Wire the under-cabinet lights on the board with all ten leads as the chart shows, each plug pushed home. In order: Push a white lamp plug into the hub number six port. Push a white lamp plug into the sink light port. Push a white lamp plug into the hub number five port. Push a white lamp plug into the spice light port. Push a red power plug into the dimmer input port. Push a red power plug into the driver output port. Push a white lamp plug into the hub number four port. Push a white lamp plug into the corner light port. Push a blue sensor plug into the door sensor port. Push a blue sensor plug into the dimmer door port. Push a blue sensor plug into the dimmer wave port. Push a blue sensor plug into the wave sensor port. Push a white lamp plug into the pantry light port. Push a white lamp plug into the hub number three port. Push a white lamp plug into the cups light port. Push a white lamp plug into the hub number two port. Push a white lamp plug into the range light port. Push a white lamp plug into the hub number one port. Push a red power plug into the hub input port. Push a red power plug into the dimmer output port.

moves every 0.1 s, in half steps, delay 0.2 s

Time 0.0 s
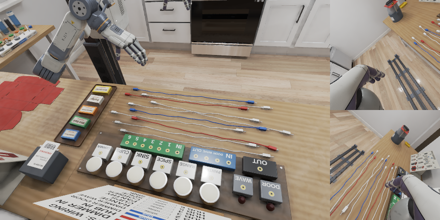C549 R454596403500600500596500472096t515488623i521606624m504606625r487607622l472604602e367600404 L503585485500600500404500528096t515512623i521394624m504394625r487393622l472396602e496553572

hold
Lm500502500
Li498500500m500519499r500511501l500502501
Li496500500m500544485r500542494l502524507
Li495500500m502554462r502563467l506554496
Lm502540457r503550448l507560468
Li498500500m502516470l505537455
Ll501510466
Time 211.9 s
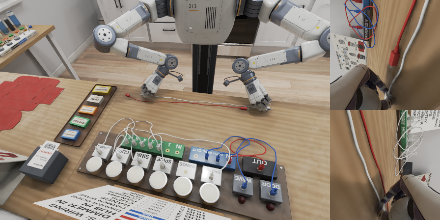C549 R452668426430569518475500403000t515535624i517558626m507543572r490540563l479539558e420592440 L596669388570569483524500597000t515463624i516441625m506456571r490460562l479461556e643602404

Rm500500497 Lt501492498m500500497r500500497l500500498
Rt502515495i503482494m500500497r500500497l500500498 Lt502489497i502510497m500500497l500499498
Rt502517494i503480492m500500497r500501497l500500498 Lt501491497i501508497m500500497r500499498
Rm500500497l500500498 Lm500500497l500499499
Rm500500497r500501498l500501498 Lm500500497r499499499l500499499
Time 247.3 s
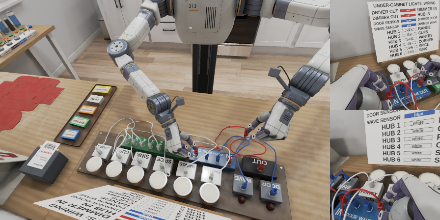C549 R508654329569570484472505404002t515534624i517557626m507545562r490543556l478542551e437606429 L552632331445582515528500596002t516465624i516442626m507455563r490457556l478458551e645581403

R500506500t501510497i501491497
Rt501512496i501489496
Rt501513496i501488496
Rt501515495i502486494
R500506500t502522492i504479491
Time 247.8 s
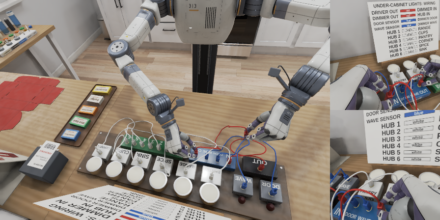C549 R508655329569570484473505404002t515534624i516557626m507545562r490543556l478542551e437606429 L552632331445582515528500596002t516465624i516442626m507455563r490457556l478458551e645581403

R500508500t503524490i505476489
R500512500t503525490
R500516500
R500520500
R498522500
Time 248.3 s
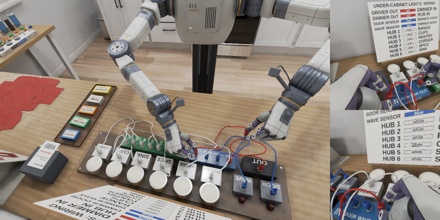C549 R508655329569570483473504404001t514535624i516556625m507545562r490543556l478542551e437606429 L552632331445582515528500596002t516465624i516442626m507455563r490457556l478458551e645581403

R498524500
R500524500
R500522500
hold
hold
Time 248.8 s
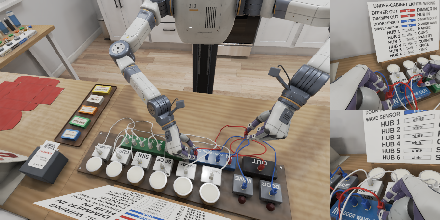C549 R508657328570570483473504404001t515535624i516556625m507545562r490543556l478542551e438608429 L552632331445582515528500596002t516465624i516442626m507455563r490457556l478458551e645581403

hold
R500510500t500512496i502488496e500494498
R500502500t500501500i500499500 L496502498502502502500
R500500500t500498500i500502500 L478500504502506504500
Rt500496500i499504500 L455500512503510506500
R500500500t500493500i499509500m500500502r500499502l500499501 L428498525503516506500
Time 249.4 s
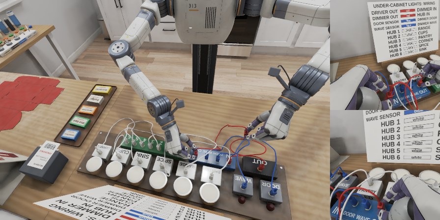C549 R508657329569570483473504404002t515534624i516557626m507545562r490543556l478542551e438607429 L552632331445582516528500596002t516465624i516442626m507455563r490457556l478458551e645582403

R498498500t500493500i499509499m500499507r500497503l501498505 L411498534503520508500
R490488503t500497500i499505499m500499505r500498506l500499504 L401498541503520510500e455506468
R478474504i500501500m500499507r500499504l501498504 L400500543503520510500
R461446510m500500505l500499504 L402502543503518510500
R449422515500500502500m500500505r500500502l501499504 L401502539503518508500
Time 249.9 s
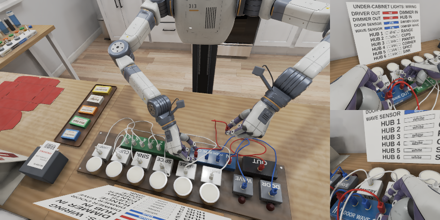C549 R507657329569570484473505404014t515526624i515567625m507544568r490540559l478540554e437606429 L535631337443579524540500592002t516465624i516442626m507455563r490457556l478458551e637584398

R441404517500500504500r500500502 L398500524505518508500
R442406521501500506500r500500502e450442529 L396500506505518508500e416522466
R433422534501500508500r500500502l500500501e445448539 L399502477503514508500
R424440545501498508500r500500502e439456554 L406504457501512506500
R415462558501498510500r500500502e436470566 L417520447500508504500
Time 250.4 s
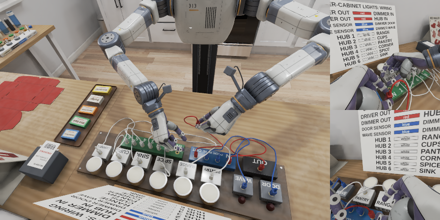C549 R496640332568572483472504404013t515527624i515567625m507543574r490540564l479539559e427597434 L512631344443574535553500585002t516465624i516442626m507455563r490457556l478458551e623588390

R411474562501498510500e438476572 L429542450500506504500t501492497i501509497
R410486565501500512500e443484576 L455572466t501490497i501511497
R410496565501500512500e449486575 L476590482500502502500t501488496i502513496
R412514564501500512500 L495584494t501486496i502514495
R417526560501498510500 L500564498t501488496i502512495
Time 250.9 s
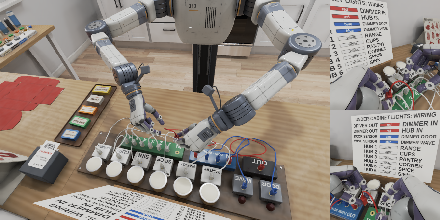C549 R476630344562577484472502404013t515527624i515567625m507543574r490540566l479539560e413589449 L493638334443571540559502581001t516465624i516442626m507455563r490457556l478458551e599598385

R432530548501498508500 L500532498t501490497i502510496
R449524535501498506500 Lt500493498i502509497
R474516521 L500502500
hold
hold
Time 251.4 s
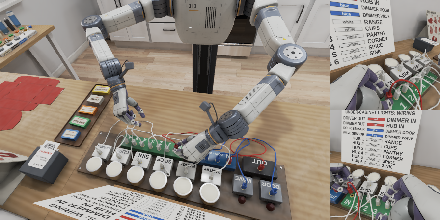C549 R458635357555582484472500404013t515527624i515567625m507543574r490540566l479539560e404589464 L492651333443571541559502580001t516465624i516442625m507455563r490457556l478458551e595606387

hold
hold
L502508498502498502500
L506516495504498502500
L506518495
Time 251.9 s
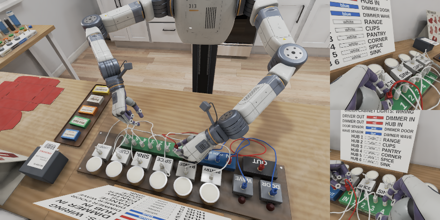C549 R457636358555582484473500404013t515527624i515567625m507543574r490540566l479539560e404590465 L493651333443571541559502580002t515465624i517442626m507455563r490457556l478458551e595606387

L502512496502500502500
L498510500
L498510500
L500510500
L500510500
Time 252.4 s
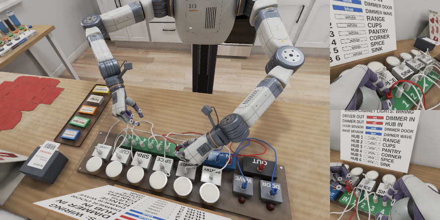C549 R457636358555582484473500404013t515527624i515567625m507543574r490540566l479539560e404590465 L493654332442570542559501581002t515465624i517442626m507455563r490457556l478458551e594609388

hold
Lt500491498i501510497
L500504500t500489497i501512496
Lt501487496i502514495
Lt501485495i502516494
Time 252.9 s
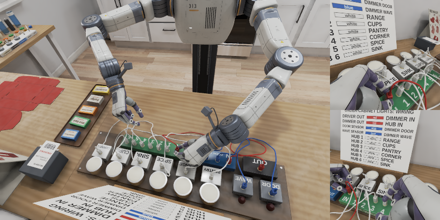C549 R457636358555582484473500404013t515527624i515567625m507543574r490540566l479539560e404590465 L493655332441570541559501581001t516465624i517443625m507455563r490457556l478458551e594610388

L500506500t502478491i504522490
L500508500t502475490i504525489
L500512500
L500516500i505525488
L500520500i504526488
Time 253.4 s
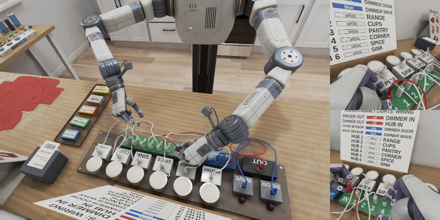C549 R457636358555582484473500404013t515527624i515567625m507543574r490540566l479539560e404590465 L493656332441570541559501581001t516465624i517443626m507455563r490457556l478458551e594610388

L500522500
L500524502
L500526502
L500522502
hold
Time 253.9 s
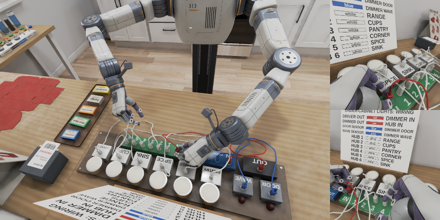C549 R457636358555582484473500404013t515527624i515567625m507543574r490540566l479539560e404590465 L493657332441569541559502581001t517465624i516444625m507455563r490457556l478458551e593611388

hold
hold
hold
R495490509500500504500 L500510500t501476490i505523489r499500500
R490476519503500510500 L500502500t499486495i502513495m499501504r500501503l501502502
R483460534505500516500 L502500500t498500499i500497499r500501504l501503504
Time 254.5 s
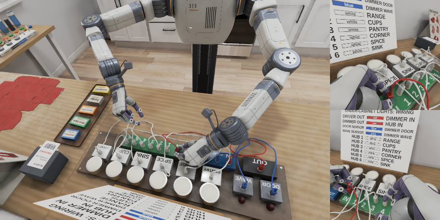C549 R457636358555582484473500404013t515527624i515567625m507543574r490540566l479539560e404590465 L493657332441569541558502581001t517465624i516444625m507455563r490457556l478458551e593611389

R482452544506500518500 L502500502t498507500i499490500m500501509r500502508l501502507
R481448552506500520500 L502500500t499508500i499489500m500500505
R481446554506500520500e489466537 L502498498t499508500r500500504
R479448554508500521500e491464535 L507488493t500503500i500497500m500500502r500500502l500500502
R479454554508500521500 L517474486500500498500m500500502r500500502
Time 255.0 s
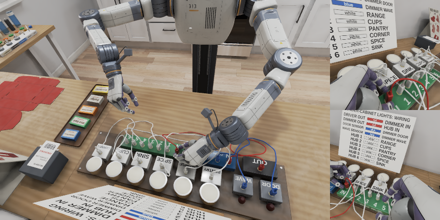C549 R452626368544589487472499404013t515527624i515567625m507543574r490540566l479539560e401585471 L493657332442570542559501581012t515472624i515434625m506456571r490460564l479461558e594611388

R477466560508500521500 L534446475498498496500t500499500i500501500m500500502e525460488
R476478564508500521500 L545420470497498494500m500500502e535440487
R474496569508500523500 L552400473495494490500e547422486
R476510566508500521500 L553398485495492486500
R479514554506500518500 L561406506492490483500
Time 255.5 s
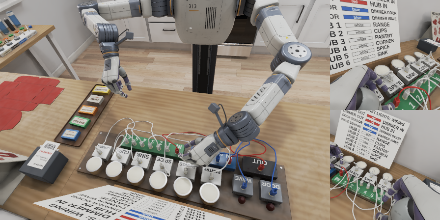C549 R445618383526596492472500404013t515527624i515567625m507543574r490540566l479539560e398578483 L501644327443572539557500582014t515474624i515433625m506457574r490460566l479461560e600601386

R485514538503500512500 L575420527490488481500
R492508521503500508500 L586432542490488477500
L591440550490486477500
L589446552490488477500e590420538
L589448554490486477500e582426543
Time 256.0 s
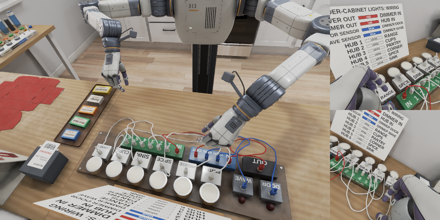C549 R442620392517598495472500404013t515527624i515567625m507543574r490540566l479539560e397579489 L517627331451582529550498587013t515473624i515433625m507457574r490460566l479461560e616585388

L591450554490488477500e579434549
L594456556490486475500e575452551
L596472555490486475500e573468553
L598492557490486475500e569484554
L598514557490486475500e569496556
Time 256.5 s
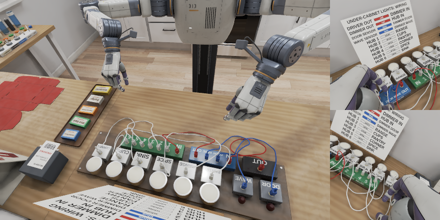C549 R442620392516599495472500404013t515527624i515567625m507543574r490540566l479539560e397579489 L538616344465592517539498592013t515473624i515433625m507457574r490460566l479461560e636569398

L593526554490488475500
L576526545492490479500
L555520531495494484500
L530512517497496490500
hold
